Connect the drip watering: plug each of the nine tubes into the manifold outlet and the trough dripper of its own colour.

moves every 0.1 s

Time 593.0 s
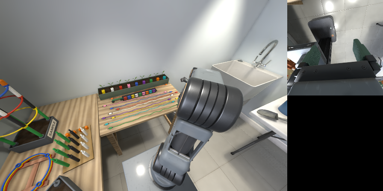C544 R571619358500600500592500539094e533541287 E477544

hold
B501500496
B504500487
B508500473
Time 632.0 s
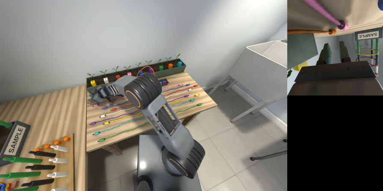C553 R408641349414551498503500400027e500564303 E501553

R486513501501483495500
R489516500501482495500
R492516499501482496500
R494516499501483496500
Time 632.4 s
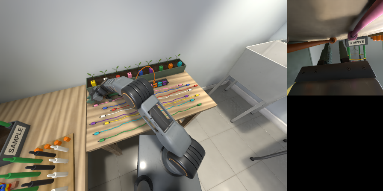C553 R403647349422557475531500405023e495575309 E501553

R498513500500489497500
R500510500
R500505500
hold
R500504500500500500477
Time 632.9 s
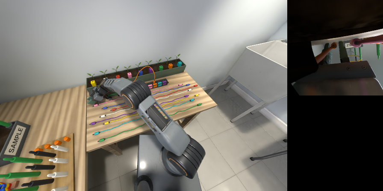C553 R403650349425558470537500407023e493580312 E501553

hold
hold
hold
hold
hold
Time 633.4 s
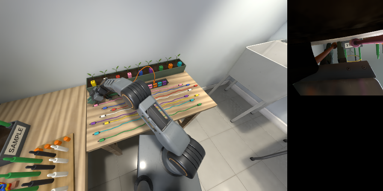C553 R403650349425558469537500407014e493580312 E501553

hold
hold
R502494501
R506482503
R510466504501500500500
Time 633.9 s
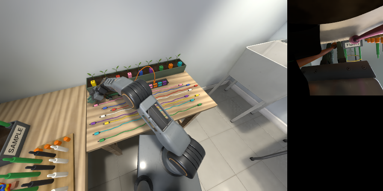C553 R404647349425559470537500407013e495578311 E501553

R514458505502499499500
R518454508505496497500
R521451510508494495500
R523450511510493494500
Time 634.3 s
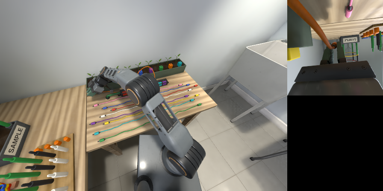C553 R410631352427562470540503409013e501568308 E501553

R525452512510492494500
R527455514509492494500
R530457515509492494500
R532459516509493494500
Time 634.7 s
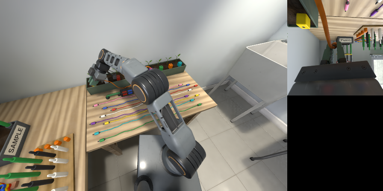C553 R422609358438573473552513416013e507562307 E501553

R534461518510493494500
R537465520510492494500
R539469520510492494500
R540472521509493494500
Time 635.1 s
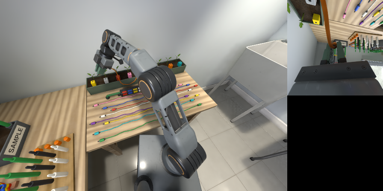C553 R438594366447582477562519424013e512559307 E501553

R541474522509493494500
R542478523509492494500
R544481523510492494500
R544484523510493494500
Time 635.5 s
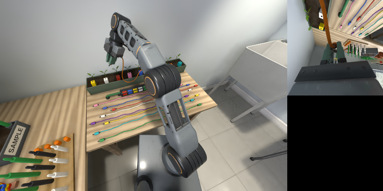C553 R455584375456588484572523434013e517560311 E501553

R544486524510493494500
R545489525509492494500
R546491525509492494500
R547493525510493494500
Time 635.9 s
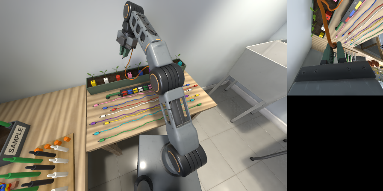C553 R474579385465593492580525446013e522563316 E501553

R545496524510493494500
R545499523510493494500
R547500523510492494500
R547500522510493494500
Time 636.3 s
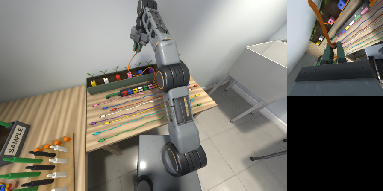C553 R494578395473596502588525459013e528564319 E501553

R547501523510493494500
R546503522509493494500
R546503521509492494500
R546503522510493494500
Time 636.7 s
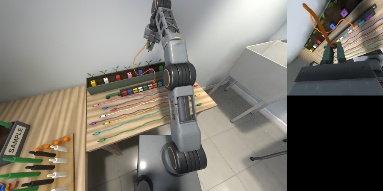C553 R513579404480597512593522472013e535564321 E501553

R546503522510493494500
R546504521510493494500
R546506521510493494500
R545506521510493494500
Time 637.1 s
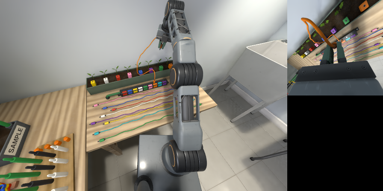C553 R532581413487596524597517485013e542565322 E501553

R546508522510492494500
R546510522510492494500
R545512521510493495500
R540517523510493495500
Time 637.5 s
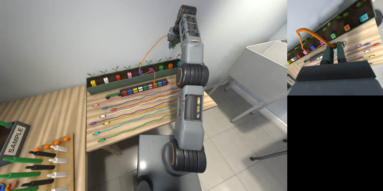C553 R552585421491593536599511498013e549568324 E501553

R534523525510493494500
R521529516508494495500
R508531503507495496500
R500531494507496496500
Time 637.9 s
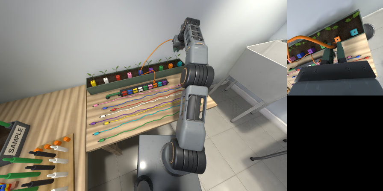C553 R561595428493589545600504507013e552566322 E501553

R498534493505497497500
R499538495502498499500
R500535497501499500500
R500529499
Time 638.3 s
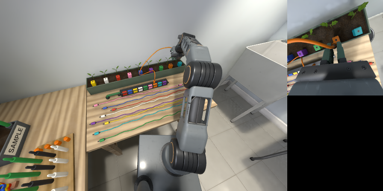C553 R561611426494586550599500512013e551560317 E501553

R500517499
R500508500
hold
hold
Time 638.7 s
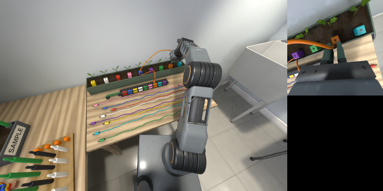C553 R561616426494586551599500512013e552560317 E501553

hold
R499508503
R499516507
R499517507
